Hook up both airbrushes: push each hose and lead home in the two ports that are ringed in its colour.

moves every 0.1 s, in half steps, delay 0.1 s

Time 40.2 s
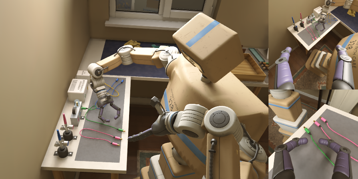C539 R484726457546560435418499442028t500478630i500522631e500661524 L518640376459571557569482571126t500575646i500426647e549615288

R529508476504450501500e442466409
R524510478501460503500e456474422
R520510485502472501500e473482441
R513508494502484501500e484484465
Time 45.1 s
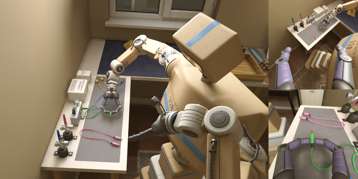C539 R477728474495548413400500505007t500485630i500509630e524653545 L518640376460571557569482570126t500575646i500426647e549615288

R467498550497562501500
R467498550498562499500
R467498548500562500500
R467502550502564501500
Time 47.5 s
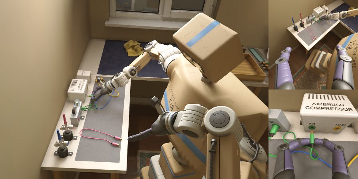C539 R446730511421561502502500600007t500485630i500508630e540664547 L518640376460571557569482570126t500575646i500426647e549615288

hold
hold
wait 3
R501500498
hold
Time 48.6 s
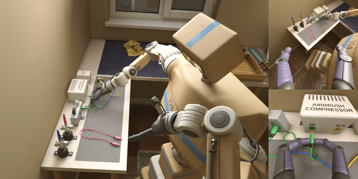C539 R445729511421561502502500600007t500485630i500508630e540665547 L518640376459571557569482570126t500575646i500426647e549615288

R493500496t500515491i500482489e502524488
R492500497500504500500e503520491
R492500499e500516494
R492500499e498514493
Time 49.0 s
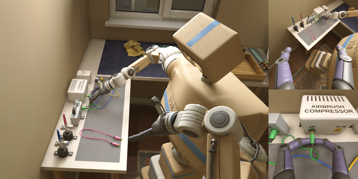C539 R443729511422562506507500600007t500485630i500509631e541670545 L518640376459571557569482570126t500575646i500426647e549615288

R490500499e498514493
R490500499e499514491
R487500500t500516489i500477485e497516489
R484500499t500519486i500474481e495516490
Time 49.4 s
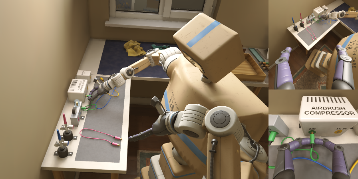C539 R441729511422562506507500600007t500485630i500509631e541674543 L519640376459571557569482570126t500575646i500426647e549615288

R485500501t500521484i500471477e495516490
R487500500t500523482i500468473e499514491
Rt500524480i500465468e498508493
Rt500525479i500464466
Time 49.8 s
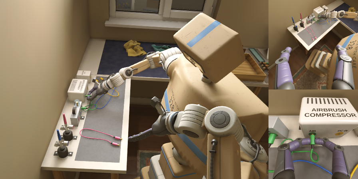C539 R440729511422563506507500600007t500486629i500510631e542677541 L518640376459571557569482570126t500575646i500426647e549615288

hold
hold
R489498503
R485498506e494508494
R482496504e497516491
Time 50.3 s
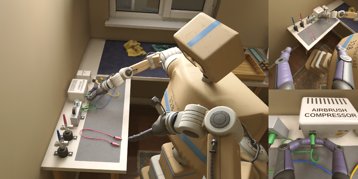C539 R440729511422563506507500600007t500486629i500510631e542678540 L518640376459571557569482570126t500575646i500426647e549615288

R480498504t500524481i500464464e496516488
Re494514487
R479496506e495512490
Re492510491
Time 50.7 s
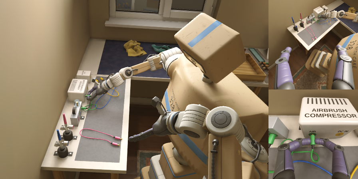C539 R439729511422563505507500600007t500487629i500510631e543681539 L519640376459571557569482570126t500575646i500426647e549615288

hold
hold
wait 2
R491500501
R498500499t500519487i500470475e506508494
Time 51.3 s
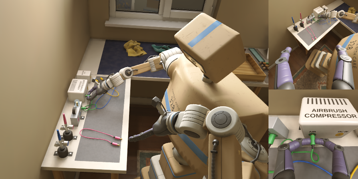C539 R439729511422563505507500600007t500487629i500510631e544682538 L519640376459571557569482570126t500575646i500426647e549615288

R501502498t500507496i500487493e506508494
Rt500499499i500500501e501504498
Rt500497499i500503500
Rt500495499i500505500
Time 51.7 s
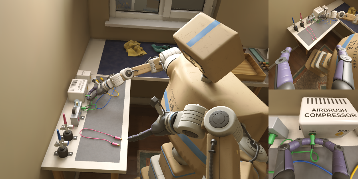C539 R440729511422562506507500600007t500486629i500509631e545683537 L518640376460571557569482570126t500575646i500426647e549615288

Rt500494501i500509499
Rt500498501i500507499
Rt500501501i500504499
R504500499t500502501
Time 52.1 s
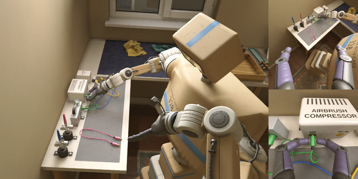C539 R439729511422562506508500600020t500480629i500517631e545684537 L518640376459571557569482570126t500575646i500426647e549615288

R511502497i500499500e507502498
R520506496e518508496
R526508498e523510493
R526506498e523510495
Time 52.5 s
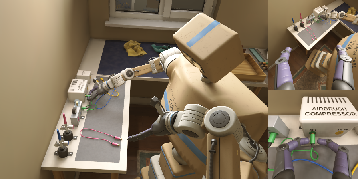C539 R441729510422562506507500600019t500482630i500517630e547684536 L518640376460571557569482570126t500575646i500426647e549615288

R516504497e514506496
hold
hold
hold
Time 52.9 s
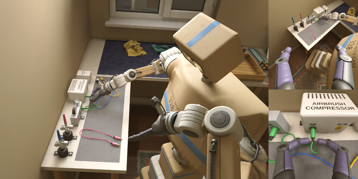C539 R444730510422562506507500600018t500482630i500517630e551686535 L518640376459571557569482570126t500575646i500426647e549615288

hold
R504502499
R505502497t500505500i500495500
hold
Ri500495500
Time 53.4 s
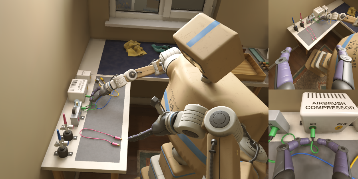C539 R445730510422562506508500600017t500483630i500516630e551686535 L518640376459571557569482570126t500575646i500426647e549615288

Rt500503500i500495500
Rt500503500i500497500
Rt500500499i500497499
Rt500506496i500489494
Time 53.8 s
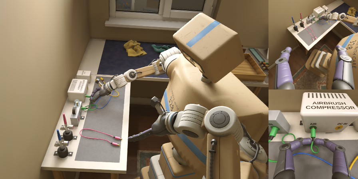C539 R445730510422562506508500600006t500488630i500510631e551686535 L518640376459571557569482570126t500575646i500426647e549615288

Rt500508495i500486492
hold
hold
R500500500t500506497i500490495
R497500501t500504498i500493497
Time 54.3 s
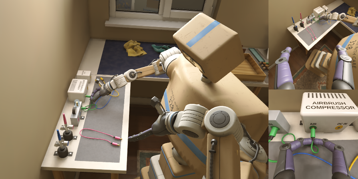C539 R445730510422562506508500600002t500489629i500508630e551686535 L518640376459571557569482570126t500575646i500426647e549615288

R495498503t500502499i500497499
R491498503
R487498502
R482498503
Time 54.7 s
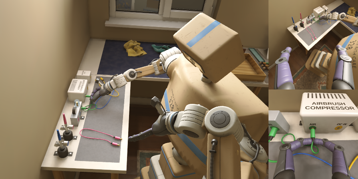C539 R444730510422562506507500600003t500489629i500508630e551686535 L519640376459571557569482570126t500575646i500426647e549615288

R478498503t500503500i500494498
R475498505t500505499i500490496
R475498505t500508497i500486493
R473498504t500509496i500483491
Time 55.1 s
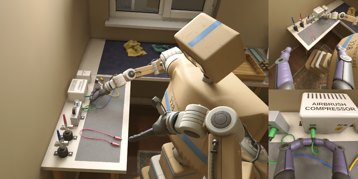C539 R444730510422563506507500600003t500490627i500509629e549686535 L519640376459571557569482570126t500575646i500426647e549615288

R473498504t500510496
R479498506500502500500
R479498506i500482490
hold
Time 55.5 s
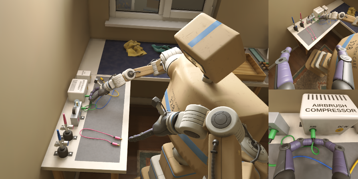C539 R443730510422563506507500600003t500490627i500509629e549686535 L519640376459571557569482570126t500575646i500426647e549615288

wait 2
R490500505
R500500506i500483491
R501500504t500506498i500489494
Rt500498500i500501498
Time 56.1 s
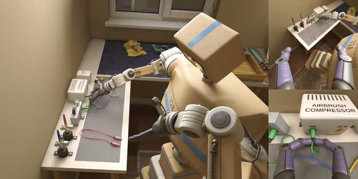C539 R443730510422562506507500600003t500489628i500508630e549686535 L518640376459571557569482570126t500575646i500426647e549615288

Rt500493501i500509500
Rt500492502i500511501
Rt500492503
Rt500493503i500504501
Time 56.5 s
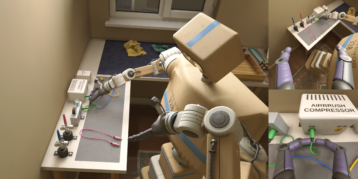C539 R443730511422563506508500600012t500486628i500514630e550686535 L518640376459571557569482570126t500575646i500426647e549615288

Rt500493503
Rt500499500
Rt500502499
hold
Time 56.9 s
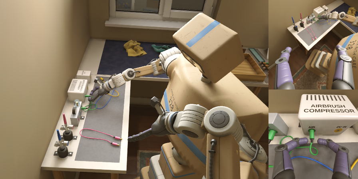C539 R442730511422563506508500600023t500478631i500518631e549686535 L518640376460571557569482570126t500575646i500426647e549615288

hold
Rt500501500
Rt500497500i500504500
R509496499
R516488501
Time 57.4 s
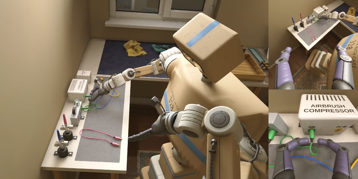C539 R443730511422563506508500600023t500480630i500520631e549686535 L518640376459571557569482570126t500575646i500426647e549615288

R527480513501504503500
R535478528501506503500
R535484554499508502500e536466526
R529494579499508502500e538462525
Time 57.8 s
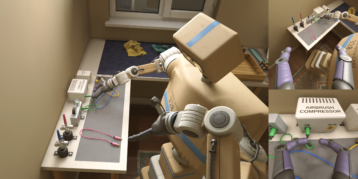C539 R448725515422562508510500599028t500478630i500522631e554683537 L518640376460571557569482570126t500575646i500426647e549615288

R526502595501510504500e540466519
R526504601501510504500
R523504602503510503500e538490500
R523504602503510503500e533504490
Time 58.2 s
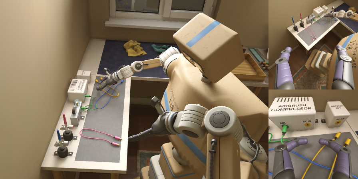C539 R453725536421560513517500599028t500478630i500522631e563677541 L518640376460571557569482570126t500575646i500426647e549615288

R525506603501512504500e528504492
R522506598501510504500e518510491
R517508583501508503500e507510492
R512512567501508503500e499502497
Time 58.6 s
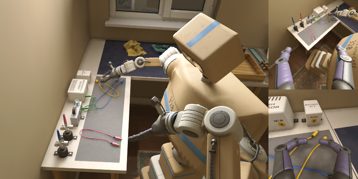C539 R458726558421558519524500597028t500478630i500522631e569678539 L518640376460571557569482570126t500575646i500426647e549615288

R504510539
R499508521502504501500
R498506506
hold
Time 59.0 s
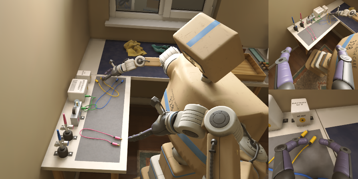C539 R458728565421557522527500596028t500478630i500522631e568679539 L518640376459571557569482570126t500575646i500426647e549615288

hold
hold
hold
R494510498
R488520498
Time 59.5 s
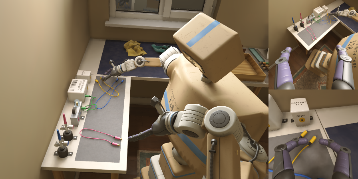C539 R458728565421557522527500596028t500478630i500522631e568679539 L518640376459571557569482570126t500575646i500426647e549615288

R485528499500498500500
R485534499
R492530499
R501520498t500507500i500495500
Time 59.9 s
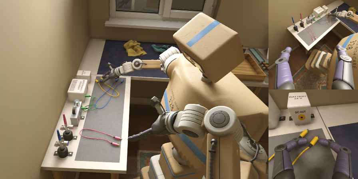C539 R454735565421557522526500597028t500478630i500522631e564682538 L518640376459571557569482570126t500575646i500426647e549615288

R503512499
R503506499i500495500
R503506499i500495500
Ri500495500
